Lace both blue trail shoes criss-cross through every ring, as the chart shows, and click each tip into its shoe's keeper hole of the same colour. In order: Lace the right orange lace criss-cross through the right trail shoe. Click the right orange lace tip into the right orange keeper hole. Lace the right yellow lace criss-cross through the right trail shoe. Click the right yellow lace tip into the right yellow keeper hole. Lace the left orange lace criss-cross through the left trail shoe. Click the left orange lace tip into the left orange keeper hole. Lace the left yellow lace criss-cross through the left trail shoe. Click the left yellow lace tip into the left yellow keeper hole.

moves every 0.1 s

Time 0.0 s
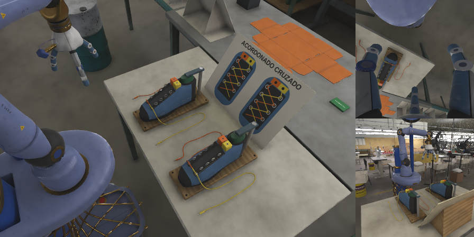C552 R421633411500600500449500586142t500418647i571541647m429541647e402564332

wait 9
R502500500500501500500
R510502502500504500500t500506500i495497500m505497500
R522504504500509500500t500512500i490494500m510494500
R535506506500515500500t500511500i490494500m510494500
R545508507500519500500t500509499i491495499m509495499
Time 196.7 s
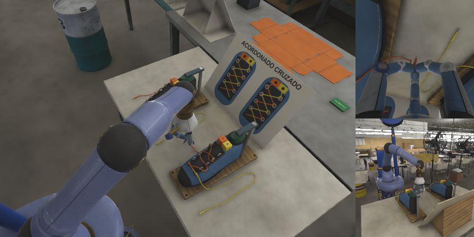C552 R513695382508600497466505594000t500490633i509505633m497502633e477602315

R507454505496517482500t500503498
R509453503497517479500m503497497
R513455499497517475500i496498497m504497496
R517457495497517470500t500504498
R521463490497516466500i495498497
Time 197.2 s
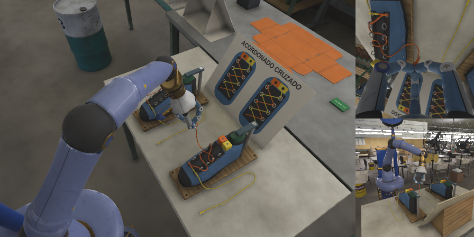C552 R520671382544589485500517599000t500490633i509505632m497502633e461593320

R523469486497514464500e480494510
R525473484497512463500e485498510
R526476483498510462500
R525480483499507462500
R525485483499505464500
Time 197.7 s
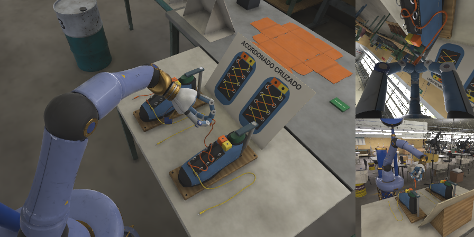C552 R534656373584546470530508595000t500491633i509505632m497503633e453592325

R523497484497502469500
R519508486495501475500
R515515489494500481500
R512515491495500486500
R507510494497500492500
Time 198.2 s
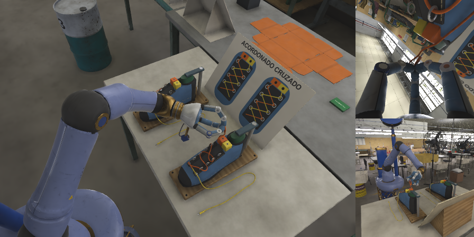C552 R544658367594507466534501594000t500491633i509505632m497503633e457600334

hold
hold
hold
hold
hold
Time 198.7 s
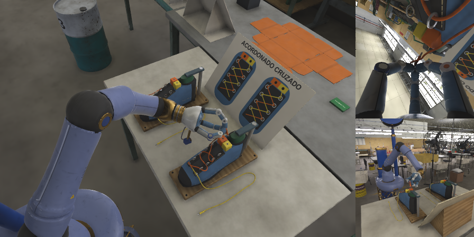C552 R545659366594504466534501594000t500491633i509505632m497503633e457601335

hold
hold
hold
hold
hold
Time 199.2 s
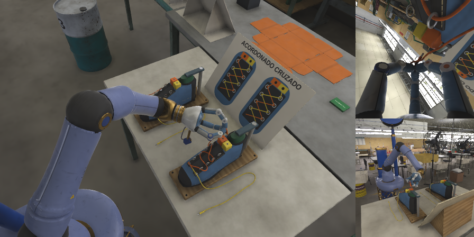C552 R545659366594504466534501594000t500491633i509505632m497503633e457601335

hold
hold
hold
hold
hold
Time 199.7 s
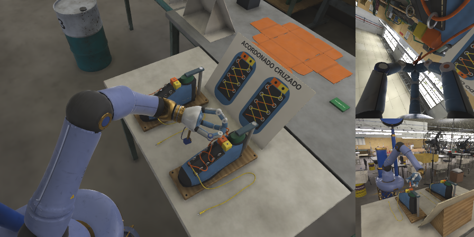C552 R545659366594504466534501594000t500491633i509505632m497503633e457601335

hold
hold
hold
hold
hold
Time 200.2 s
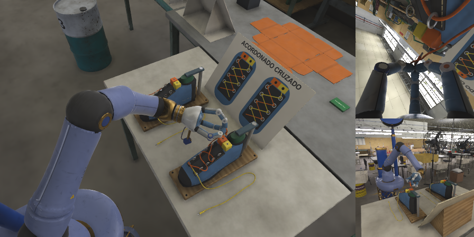C552 R545659366594504466534501594000t500491633i508505632m497503633e457601335

hold
Rt500502498i497498498m503497497
Rt500499499i500500499m497501499
Rt500495499i504502500m492504499
Rt500494500i505503500m490505500
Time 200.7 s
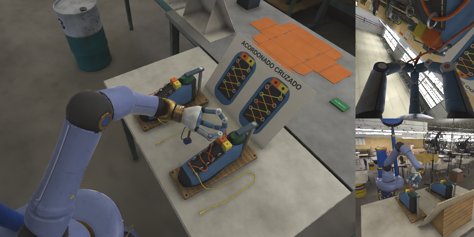C552 R545659366594504466534501594003t500489632i509505632m494504632e457601335

hold
hold
Rm499501500
hold
R498498500
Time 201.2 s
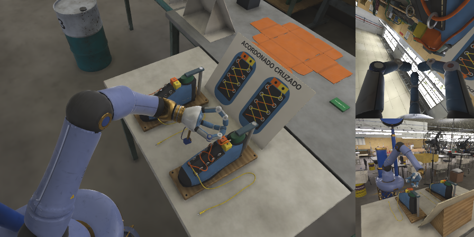C552 R545659366594504466534501594015t500484633i514508632m487508632e457601335

R494495502
R492492503
R491491503
R489485503
R487477505
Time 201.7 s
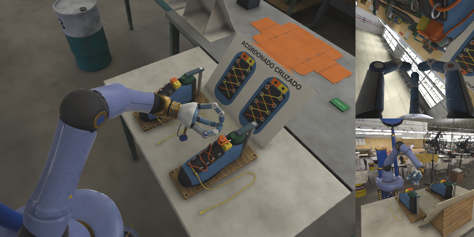C552 R541655367594504466534501594015t500484633i514508632m487508632e454598334

R486474505
R488476504
R492484503
R496493501
hold
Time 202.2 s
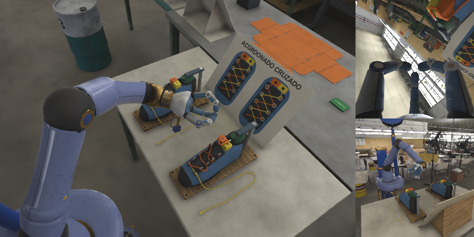C552 R535645369594504466534501594015t500484633i514508632m487508632e450594331

hold
R497491498507503500500t500499500i501501500m498501500
R494485497514506499500
R492492496523510498500
R492506496528514497500t500499500
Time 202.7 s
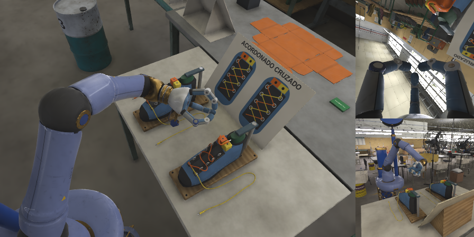C552 R533642368591510460541483590017t500483633i514508632m485509632e449592330

R493519496529516496500
R494528497527517495500
R495532497525518493500
R496533499524518492500e515521517
R497533502523519490500
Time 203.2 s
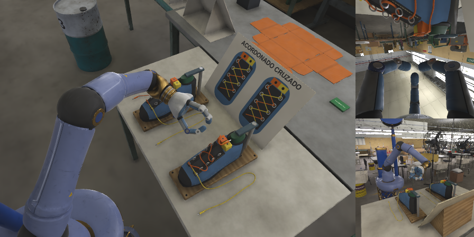C552 R529656366578525442560441555018t500483633i515508632m485509632e454600337

R499532505522521488500
R501531512520521487500
R503528516517520486500
R503523515513517488500
R502516511509512491500
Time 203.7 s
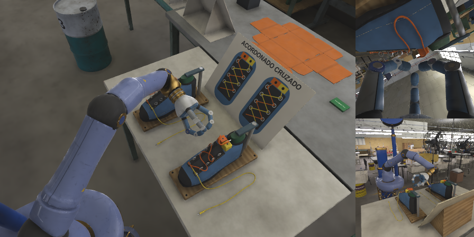C552 R530671372560531426555417509018t500483633i515508632m485509632e461620350

R501508505505506495500
R501503502
hold
hold
R500499500500500500500
hold
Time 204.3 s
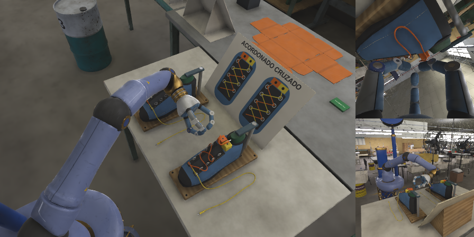C552 R530673373557532424552414502018t500483633i515508632m485509632e462624352

R503503501501499500500
R509508503504497500500
R515512503506495501500
R517514501506495501500
R516513499504497501500
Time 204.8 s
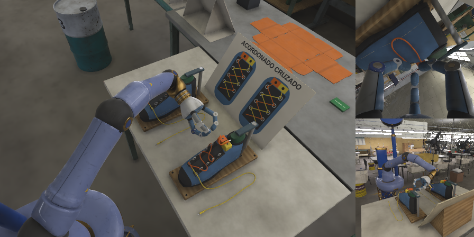C552 R535678374560537430552415499018t500483633i515508632m485509632e463624351

R515512497
R511508497
R505504497
hold
hold
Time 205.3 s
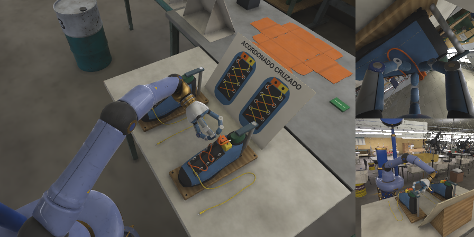C552 R540682373561539431553415499018t500483633i515508632m485509632e466626350

hold
R501500499
R502501498
R503501497
R502501497
R502501497
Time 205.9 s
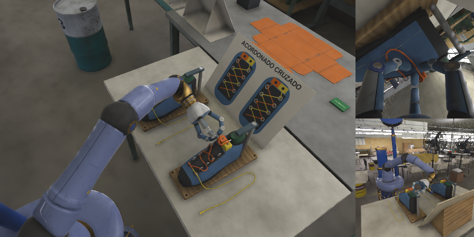C552 R541682372561539431553415499018t500483633i515508632m485509632e466626350

R502502497
R503502497
R503501496
R503501496
R503502496
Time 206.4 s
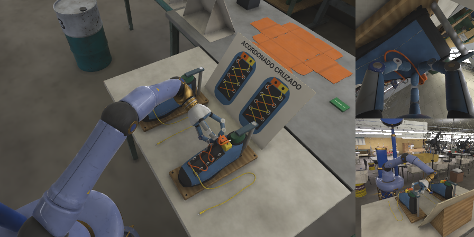C552 R542683371561539431553415499018t500483633i515508632m486508631e467626349

R500500500
Rm498501502
Rm498501503
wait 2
Rm498501502
hold
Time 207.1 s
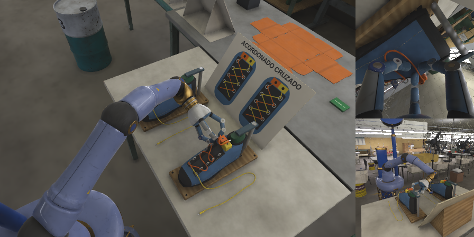C552 R541683371561539431553415499017t500483633i515508632m486508632e467626349

R501501499497502498500m497501502
R502501499496503498500
R501501499497503498500m497502502
R501500498499501499500
hold
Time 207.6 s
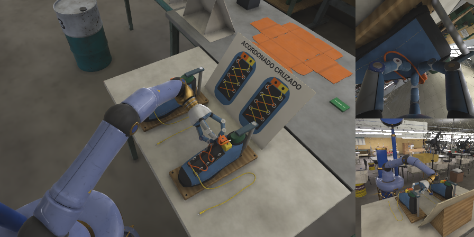C552 R542683371559534427551414500018t500483633i515508632m485508632e467630351

hold
Rm497502502
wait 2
Rm497502503
Rt500503500i498499500m501500502
Rt500505500i496498500m504498501
Rt500505500i496498500m504498500
Rt500505500i496498500m505497500
Rt500504500i496497500m504498500
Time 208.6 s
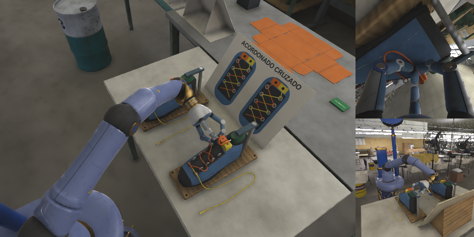C552 R542683370559534427550414500008t500488633i511506632m490506632e467630351

Rt500504500i496497500m504498500
Rt500505500i496497500m504498500
Rt500505500i496498500m504498500
Rt500505500i495498500
Rt500506499i494497499m505497500
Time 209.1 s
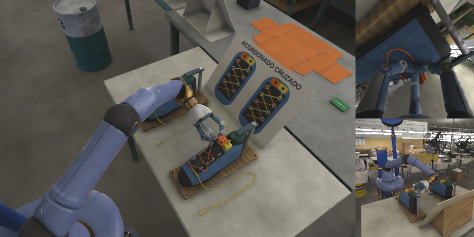C552 R542683371559534427550414500000t500494634i507504634m494504633e467630351

Rt500503498i497499498m502499499
Rt500505496i494496495m505497496
Rt500508494i490494492m508495493
Rt500509493i489494491m510494492
Rt500509494
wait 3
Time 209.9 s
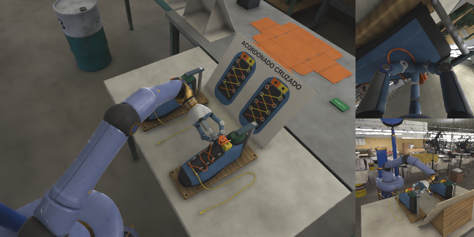C552 R542683371559534427551414500000t500494635i507504635m494504634e467630351

R498498502
R495496506
R494494508t500508494i490494492m509494493
R494494508t500506496i492495495m507496496
Ri493496495m506496496
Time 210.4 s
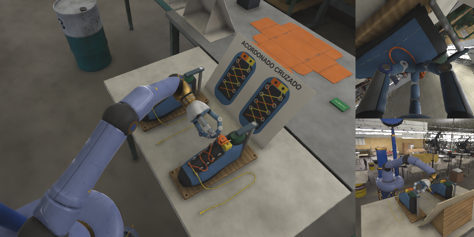C552 R539681374559535427551414500000t500494635i507504635m494504634e466630352

hold
R500500500
hold
hold
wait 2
R496494506
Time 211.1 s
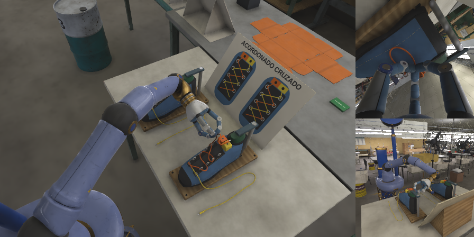C552 R539681374559534427551414500000t500494635i507504635m494504634e465631353

R492489512500500501500
R490487514499499504500
R490487511499497509500
R490488507498493517500
R489489503497490525500m506496495
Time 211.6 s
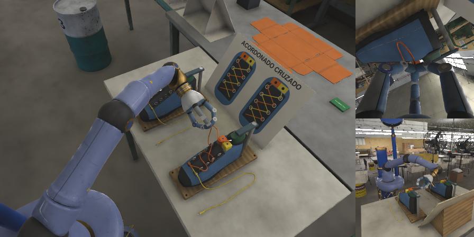C552 R534675380557544431565424507000t500494635i507504635m494504634e463629353

R490491500497487530500t500506495i492495494m507496495
R490491498498484532500t500507495i491495493m508495494
R489491497499481533500t500507494i490494492m508495493
R489491498499480532500t500508494m509494493
R490492498500478531500t500509493i489493491m510494492
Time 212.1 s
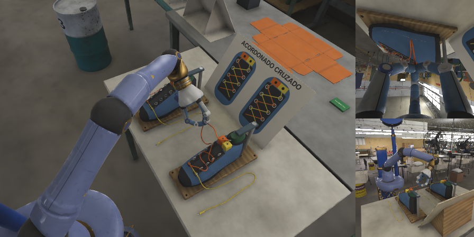C552 R528671380545570445589470535000t500494635i507504635m494504634e465614342

R490493497501477529500e511478471
R490492496503475528500
R490492497504474527500
R489492497505473526500
R490493497506472524500
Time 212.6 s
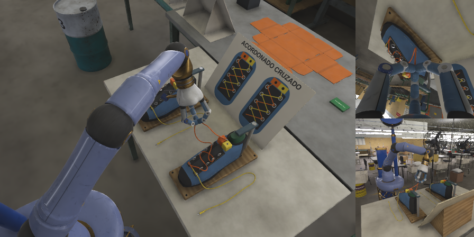C552 R521668379527591468567506574000t500495635i507505635m494504634e469603327

R490493497507470522500
R490493497508469520500
R490493497510469519500
R491493497511470518500
R492494497510473514500e510497473
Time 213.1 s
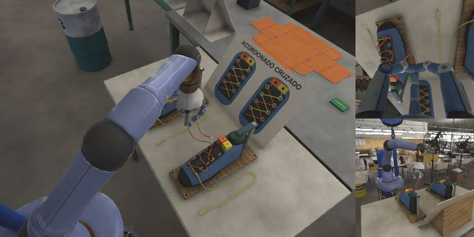C552 R516664378506600493515506599000t500495635i507505635m494503634e473597312

R494496498509478510500
R497498498506488506500
R499499499
Rt500507494i490494492m509495493
Rt500506495i493495494m507496495
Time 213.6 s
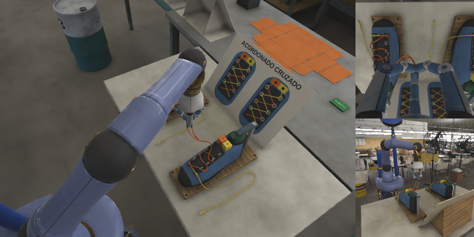C552 R514663378500600500500500600000t500495635i507505635m494503634e475596306

Rt500505496i493495495m506497496
hold
hold
hold
hold
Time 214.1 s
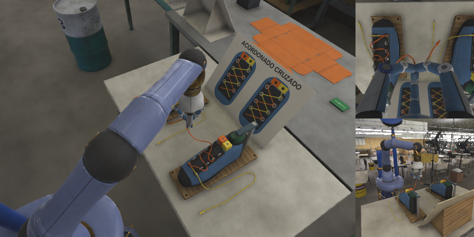C552 R514663378500600500500500600000t500494635i507505635m494503634e475596306

R494505499500491500500
R487511498500482500500
R480517496500473500500
R475521495500466500500t500506496i493495494m507496495
R472524495500462500500t500507495i492494493
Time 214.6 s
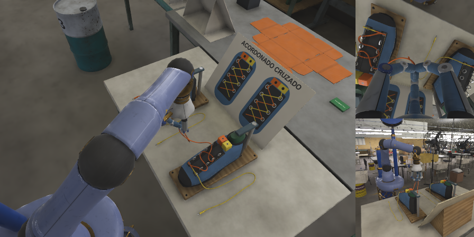C552 R505671376500600500458500591000t500494635i507505635m494503634e474595303

R472524495500461500500i491494493m508496494e503500488
R473523495500462501500t500508494i490494492m509495493
R474524495499463501500i490493492m510495493
R480524498499467501500i489493491m510495492
R489525502500472500500
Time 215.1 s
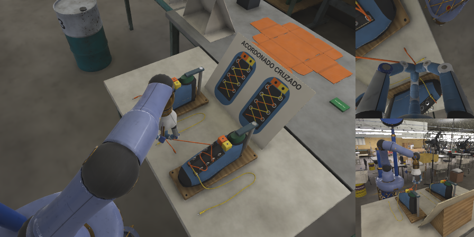C552 R493684375500600499412500547000t500495635i507505635m494503634e477596299

R504526507500482500500
R516526512500490500500
R525526516
R528524516501499500500
R528523516
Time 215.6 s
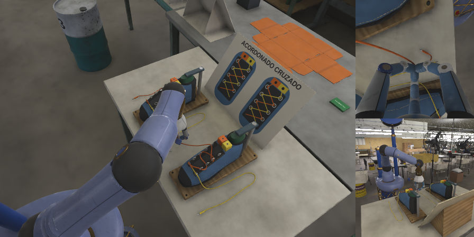C552 R503697382499600500406500534000t500495635i507505635m494503634e486607306

R527522515
R526522515e514527516
R525521514
R525520514
R523517513
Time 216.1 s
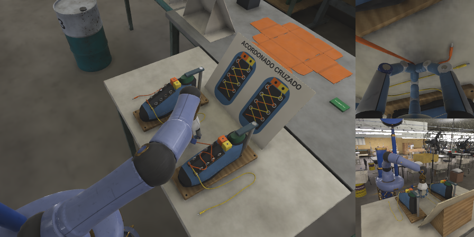C552 R516709389499600500406499534000t500495635i507505635m494503634e492620314

R521513511
R517508510
R510503506500500499500i491494492m509495493
R504501502i490493492
Rt500506496i492494494m507496495
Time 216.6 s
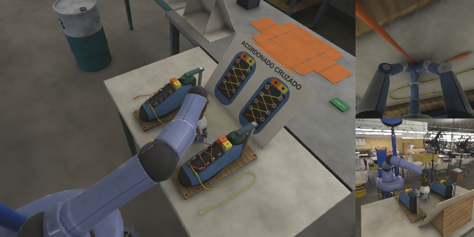C552 R522712392500600500406500534000t500495635i507505635m494503634e493627319

Rt500505496i494495495m506497496
R500499500
hold
hold
hold
Rt500501497i497498496m502499497
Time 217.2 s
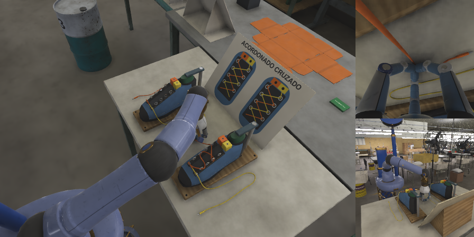C552 R522712392500600500406500534000t500494635i507505635m494503634e493627319

Rt500494498i503501497m497502498
Rt500491499i506503498m493504499
Rt500492500i507503499m494504500
Rt500495500i505502500
Ri502501500
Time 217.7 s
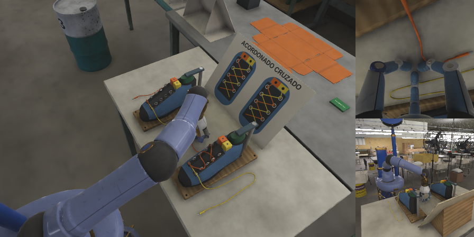C552 R522712392500600500406500534014t500485633i513507633m487507633e493627319

hold
R500498500
R500493500500501500500
R498488500500503500500
R495487498500511500500
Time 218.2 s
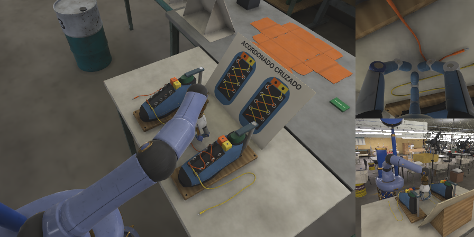C552 R521708392500600500407500537015t500484633i513508633m487508633e493626319

R492488496500520500500
R489490495500526500500
R488491495500530500500
R487492495500531500500e493486495
R487492495500529500500
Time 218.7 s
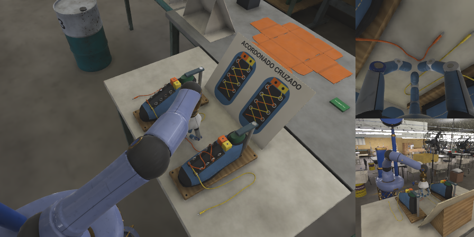C552 R515704390500600500436500577015t500484633i513508633m487508633e489617317

R490493496500524500500
R492495497500518501500
R496497498500510501500
R499499499
hold
